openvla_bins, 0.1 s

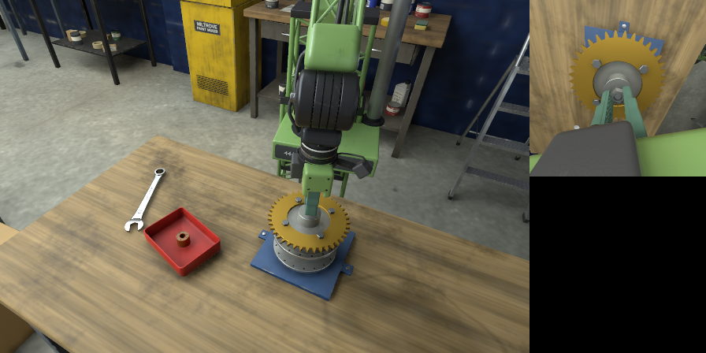R 91 67 667, -1 76 65, 7 -64 76, 18. Camera 617, 1 -76 -64

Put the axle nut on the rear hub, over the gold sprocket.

128 128 128 128 152 149 0
